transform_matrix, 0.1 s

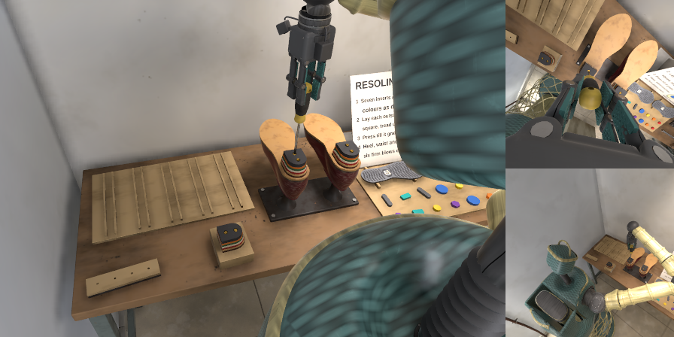R 618 -216 393, 0 0 -100, 17 -99 0, 31. Base. Camera 2 204 822, 66 -32 -67, -41 -91 3
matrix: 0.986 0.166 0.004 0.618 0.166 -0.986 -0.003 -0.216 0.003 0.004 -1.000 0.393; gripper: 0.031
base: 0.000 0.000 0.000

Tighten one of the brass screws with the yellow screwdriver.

matrix: 0.973 -0.230 -0.003 0.617 -0.231 -0.973 -0.011 -0.216 0.000 0.011 -1.000 0.391; gripper: 0.000
